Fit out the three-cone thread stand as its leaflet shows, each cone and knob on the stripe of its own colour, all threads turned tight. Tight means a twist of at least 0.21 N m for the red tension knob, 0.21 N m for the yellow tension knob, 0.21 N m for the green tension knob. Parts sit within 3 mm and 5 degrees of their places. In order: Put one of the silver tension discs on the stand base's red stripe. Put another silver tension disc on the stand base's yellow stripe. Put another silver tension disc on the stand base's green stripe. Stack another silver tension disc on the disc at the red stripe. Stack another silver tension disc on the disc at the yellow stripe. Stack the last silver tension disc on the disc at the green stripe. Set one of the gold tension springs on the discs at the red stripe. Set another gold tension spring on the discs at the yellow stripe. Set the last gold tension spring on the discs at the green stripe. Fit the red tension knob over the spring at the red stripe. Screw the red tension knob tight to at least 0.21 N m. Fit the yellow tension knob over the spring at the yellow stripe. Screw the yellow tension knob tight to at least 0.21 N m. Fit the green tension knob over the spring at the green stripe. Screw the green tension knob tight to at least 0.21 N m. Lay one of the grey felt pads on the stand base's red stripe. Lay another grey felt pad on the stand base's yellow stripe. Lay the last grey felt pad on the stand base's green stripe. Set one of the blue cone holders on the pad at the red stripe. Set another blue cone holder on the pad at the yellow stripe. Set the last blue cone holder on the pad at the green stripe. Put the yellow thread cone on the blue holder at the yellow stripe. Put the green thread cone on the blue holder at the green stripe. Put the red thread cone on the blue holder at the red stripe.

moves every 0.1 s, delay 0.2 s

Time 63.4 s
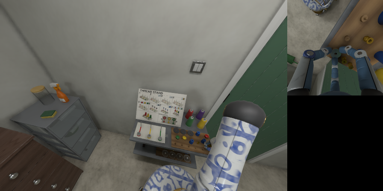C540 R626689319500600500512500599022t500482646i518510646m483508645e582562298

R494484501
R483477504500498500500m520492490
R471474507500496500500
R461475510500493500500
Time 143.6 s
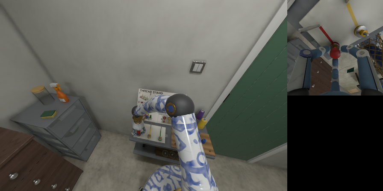C540 R492680351500600500522500402035t500474646i522513647m478513647e534562308

R500499500500502500500t500504500m504497500
R500500500500505500500t500504500i495497500m505497500
R500500500500511500500t500504500i499499500m505498500
R500500500500528500500t500499500m505498500
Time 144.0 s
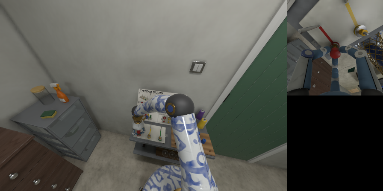C540 R492680351500600500518500402027t500478646i519511647m482510647e534562308

R500500500500544500500t500503499i494497498m505497498
R501500500500552499500t500510495i484492492m512491492
R501500500500554499500t500517492i478488487m519486487
R501500500500553499500t500518491i478487486m521485485
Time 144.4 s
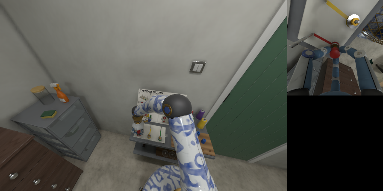C540 R492680351500600500462500408023t500479646i517510647m485511647e529561306

R501499500500553500500e482497491
R501499501500553500500i480487488
R501499500500554499500m520485486
R502499500500554499500
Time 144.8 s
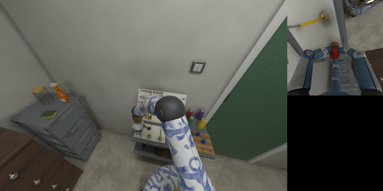C540 R492680351499600500407500463021t500480646i515509646m486511646e522560302

R502499500500553499500
R502499499500553499500
R502499499500553499500
R502499499500553500500
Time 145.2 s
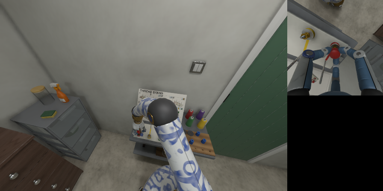C540 R492680351500600500409500541021t500481646i516510646m486511646e516560299

R502499499500554500500
R501499499500554499500e482503490
R501499499500553499500
R501499499500553499500
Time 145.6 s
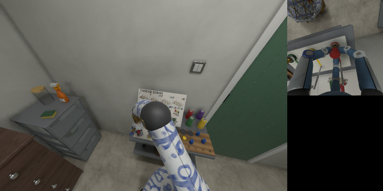C540 R492680351500600500466500594021t500480646i516509646m487511646e509561295

R501499499500553499500i479487487m518484487
R501499499500553499500
R501499499500553500500
R501499499501553500500e483507490
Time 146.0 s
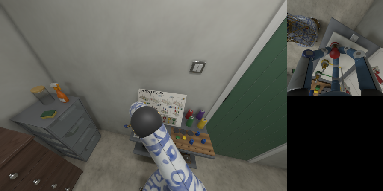C540 R492680351500600500544500590021t500480646i516509646m486511646e503563292

R501499500500553499500
R500498500500553499500
R500498500500554499500
R500499500501554499500
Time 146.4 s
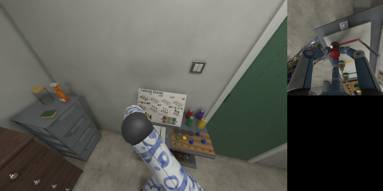C540 R492680351500600500595500531021t500480646i515509646m486510646e496566288

R500499501501553499500
R501498501501553500500e484511492
R501498501500553500500
R501498502500554500500
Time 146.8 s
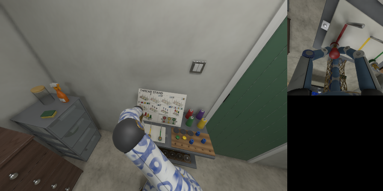C540 R492680351500600500589500454021t500480646i515509646m486511646e489570285

R501498502501550499500
R501498502501531499500i480488487m518482487
R502498502500512500500
Ri478489486m516480487
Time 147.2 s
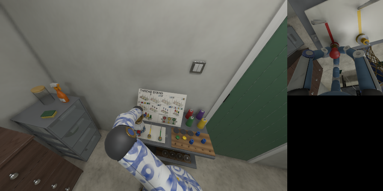C540 R492680351500600500542500409021t500480646i517508646m487512646e485574283

hold
Rt500513494i483492491m514488491
R502499503t500505498i494497497m504494497
R502499504501499500500t500499500i501500500m499500500
R502499503501497500500t500498500i501500500m499500500
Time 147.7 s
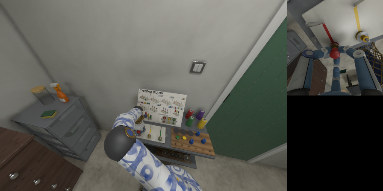C540 R492680351500600500540500408022t500480646i517508646m487513646e485574283

R501500502500491500500t500497500i502500500m500499499
R501500501499474499500t500497500i503501500m500498499
R501500500500457499500t500497500i503501500m499499499e509493505
R501500500500449500500t500499500m500499499
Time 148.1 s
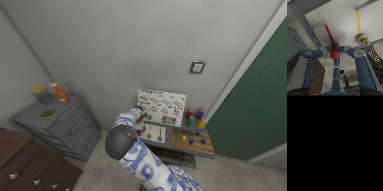C540 R492680352500600500556500417028t500477646i519509646m483515647e486573284

R501500500499447501500
R501500500499447501500m502500499
R500500500500447500500e512491506
R499499499500448500500i502502500m498500500
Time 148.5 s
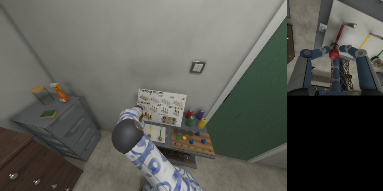C540 R492680352500600500598500480030t500476646i521509647m482515646e492569287

R500500499500448501500t500499501m496499501
R501500500500447501500i501503500m496498501
R500499500500447500500
R499499500499448500500m498499500e512495507
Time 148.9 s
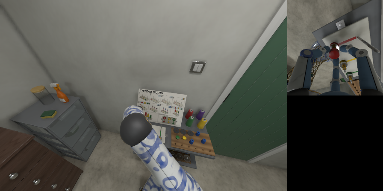C540 R492680352500600500583500556033t500475647i522511647m480514647e498565290

R500500500499448500500
R500500500500448501500
R500500500500447501500
R500499499499447500500t500499500
